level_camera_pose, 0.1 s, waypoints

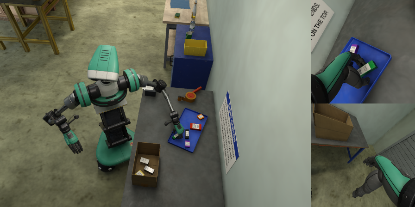R -515 1378 776, 0 100 0, 65 0 -76, 96, tips 15 -10 123, 21 104 124, 4 104 126, -12 105 122, -28 103 103. L 237 1650 1043, -9 99 11, -64 -14 76, 42, tips 15 -18 124, 24 -75 125, 7 -75 125, -10 -40 66, -21 -39 60. Base. Camera 2457, 2 76 65, 100 -3 0
R371844444500600500565500424096t500500500i500500500m500500500r500500500l500500500 L559913511491599511436486576042t500500500i500500500m500500500r500500500l500500500 B500500500

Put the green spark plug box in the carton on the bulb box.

R371845444500600501565500424095i500501500m500500499 L559913511492599510436487575042r500500499l500500501
